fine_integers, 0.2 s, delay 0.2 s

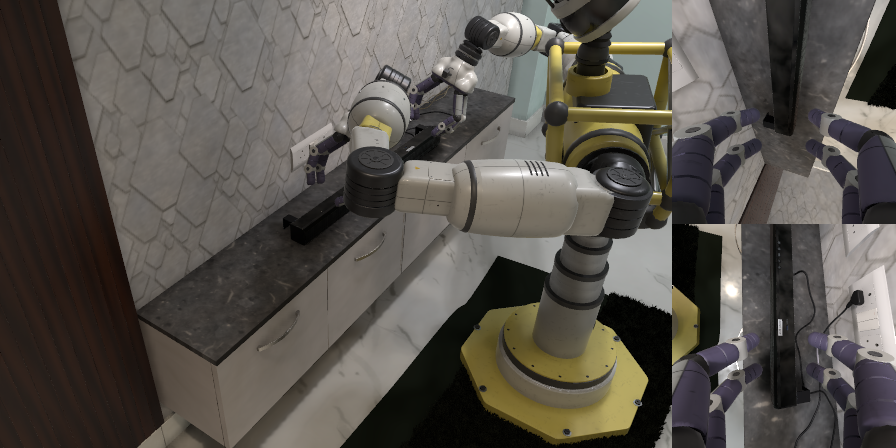R 533 -392 139, 42 28 -86, 88 -36 31, 80, tips 29 -53 234, 29 53 234, -29 53 234, -29 -53 234. L 735 99 140, 42 30 -86, -88 36 -30, 79, tips 30 52 235, 29 -53 234, -29 -53 234, -29 52 234. Camera 314 1579 1119, 22 -78 -58, -96 -26 0
53302,-39213,13901,24486,17628,8194,7967,2948,-5275,23446,2948,5252,23443,-2948,5253,23443,-2948,-5253,23442,73465,9856,14032,-15245,21092,-50,7920,2950,5227,23469,2948,-5253,23446,-2948,-5252,23446,-2948,5237,23448

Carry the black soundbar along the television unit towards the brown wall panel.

53805,-39354,13495,24479,17637,8175,7988,2948,-5255,23444,2948,5293,23450,-2948,5293,23450,-2948,-5295,23449,73955,9706,13440,-15308,21161,-237,7952,2950,5256,23474,2948,-5310,23417,-2948,-5309,23417,-2948,5302,23418
